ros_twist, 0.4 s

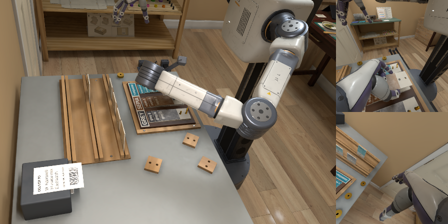R 520 -115 192, 0 0 -100, 100 0 0, 96, tips 15 -12 123, 21 106 124, 4 106 125, -13 107 122, -28 104 102. L 428 159 65, -57 -1 -82, 0 100 -1, 32, tips 15 -15 125, 15 -80 126, 6 -44 67, -10 -41 59, -21 -41 54. Camera 799 936 731, -33 -67 -67, -94 29 17

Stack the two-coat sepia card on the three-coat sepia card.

right_twist: {linear: {x: 0.000, y: 0.000, z: 0.000}, angular: {x: 0.00, y: 0.00, z: 0.00}}
right_gripper: {position: 0.096}
right_thumb: {thumb_x: 0.000, thumb_y: 0.000, thumb_z: 0.000}
right_index: {index_x: 0.000, index_y: 0.000, index_z: 0.000}
right_middle: {middle_x: 0.000, middle_y: 0.000, middle_z: 0.000}
right_ring: {ring_x: 0.000, ring_y: 0.000, ring_z: 0.000}
right_little: {little_x: 0.000, little_y: 0.000, little_z: 0.000}
left_twist: {linear: {x: 0.000, y: 0.000, z: -0.024}, angular: {x: 0.01, y: 0.04, z: -0.02}}
left_gripper: {position: 0.017}
left_thumb: {thumb_x: 0.005, thumb_y: -0.001, thumb_z: -0.002}
left_index: {index_x: 0.000, index_y: 0.000, index_z: 0.000}
left_middle: {middle_x: 0.000, middle_y: 0.000, middle_z: 0.000}
left_ring: {ring_x: 0.000, ring_y: 0.000, ring_z: 0.000}
left_little: {little_x: 0.000, little_y: 0.000, little_z: 0.000}
